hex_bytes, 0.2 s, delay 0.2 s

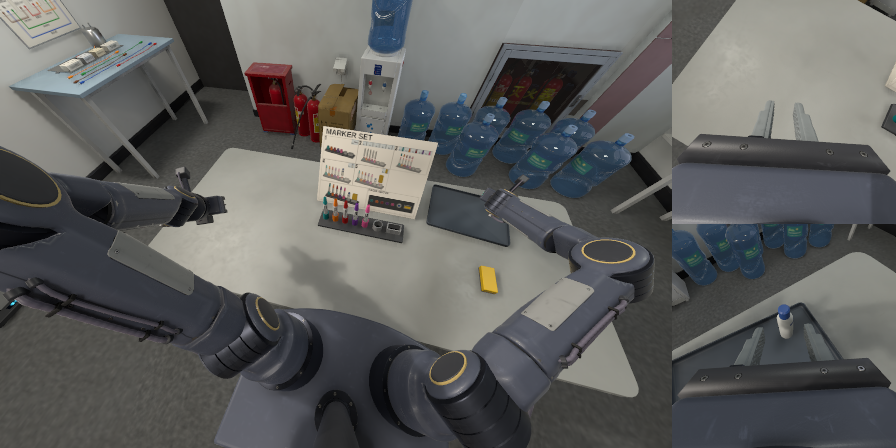R 623 663 559, 55 61 58, 73 0 -69, 52. L -375 554 433, -13 79 60, 98 0 21, 25. Base. Head 14 56. Camera 760, 0 83 56, 100 0 0

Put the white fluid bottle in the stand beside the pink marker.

7E98058C5800800800860800800800800800800C4D800800800800800
